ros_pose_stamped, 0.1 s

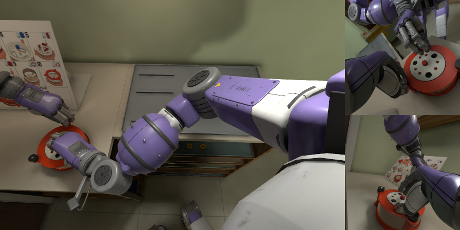R 412 180 73, 44 51 -74, 81 14 58, 28, tips 15 27 123, 24 70 126, 7 70 125, -10 40 66. L 525 160 68, -1 -2 -100, 64 77 -2, 15, tips 15 -32 124, 23 -62 125, 6 -63 125, -11 -43 56. Base. Head -29 60. Camera 129 -33 534, 44 -25 -86, -49 -87 0
right_pose: {position: {x: 0.4125, y: 0.1802, z: 0.0726}, orientation: {x: 0.549, y: 0.754, z: 0.360, w: 0.030}}
right_gripper: {position: 0.0282}
right_thumb: {thumb_x: 0.0151, thumb_y: 0.0267, thumb_z: 0.1233}
right_index: {index_x: 0.0239, index_y: 0.0701, index_z: 0.1258}
right_middle: {middle_x: 0.0065, middle_y: 0.0697, middle_z: 0.1252}
right_ring: {ring_x: -0.0101, ring_y: 0.0401, ring_z: 0.0660}
left_pose: {position: {x: 0.5245, y: 0.1598, z: 0.0675}, orientation: {x: 0.338, y: 0.941, z: -0.011, w: 0.001}}
left_gripper: {position: 0.0150}
left_thumb: {thumb_x: 0.0152, thumb_y: -0.0324, thumb_z: 0.1237}
left_index: {index_x: 0.0234, index_y: -0.0622, index_z: 0.1247}
left_middle: {middle_x: 0.0058, middle_y: -0.0626, middle_z: 0.1247}
left_ring: {ring_x: -0.0108, ring_y: -0.0431, ring_z: 0.0560}
base: {forward: 0.0000, left: 0.0000, turn_left: 0.000}
head: {pan: -0.510, tilt: 1.041}

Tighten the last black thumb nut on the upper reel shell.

right_pose: {position: {x: 0.4111, y: 0.1797, z: 0.0629}, orientation: {x: 0.549, y: 0.756, z: 0.355, w: 0.029}}
right_gripper: {position: 0.0563}
right_thumb: {thumb_x: 0.0082, thumb_y: -0.0009, thumb_z: 0.1240}
right_index: {index_x: 0.0245, index_y: 0.0695, index_z: 0.1260}
right_ring: {ring_x: -0.0100, ring_y: 0.0401, ring_z: 0.0661}
left_pose: {position: {x: 0.5249, y: 0.1608, z: 0.0680}, orientation: {x: 0.363, y: 0.932, z: -0.008, w: -0.003}}
left_gripper: {position: 0.0014}
left_thumb: {thumb_x: 0.0152, thumb_y: -0.0333, thumb_z: 0.1237}
left_index: {index_x: 0.0234, index_y: -0.0617, index_z: 0.1248}
left_middle: {middle_x: 0.0058, middle_y: -0.0621, middle_z: 0.1247}
left_ring: {ring_x: -0.0103, ring_y: -0.0427, ring_z: 0.0560}
base: {forward: 0.0000, left: 0.0001, turn_left: 0.000}
head: {pan: -0.511, tilt: 1.040}
